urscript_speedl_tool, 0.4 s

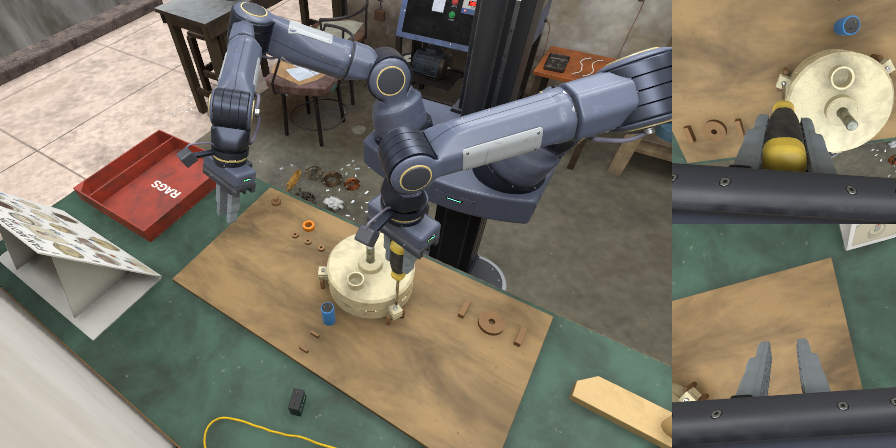R -268 628 600, -24 94 -25, -72 0 69, 24. L 71 595 440, 0 100 0, -67 0 74, 29. Base. Camera 1673, -5 75 66, 100 7 0

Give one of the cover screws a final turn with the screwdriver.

speedl(in_tool([0.000, 0.000, 0.000, 0.00, 0.00, 0.00]), a=5) # right
rq_move(200) # right
speedl(in_tool([-0.068, 0.060, -0.103, 0.00, 0.00, -0.72]), a=5) # left
rq_move(255) # left
set_base([0.000, 0.000, 0.000])
